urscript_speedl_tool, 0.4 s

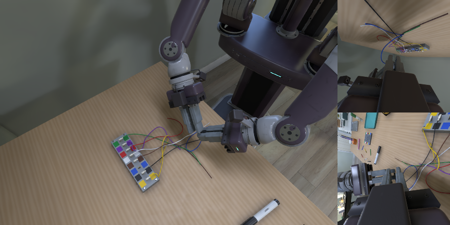R 68 497 270, 28 66 -70, -78 58 24, 16. L 95 520 260, -77 58 25, -33 -3 -94, 9. Camera 1423, -1 84 55, 100 1 0

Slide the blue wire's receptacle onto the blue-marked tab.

speedl(in_tool([0.001, 0.001, 0.009, 0.00, 0.00, 0.00]), a=5) # right
rq_move(212) # right
speedl(in_tool([0.000, 0.000, 0.000, 0.00, 0.00, 0.00]), a=5) # left
rq_move(233) # left
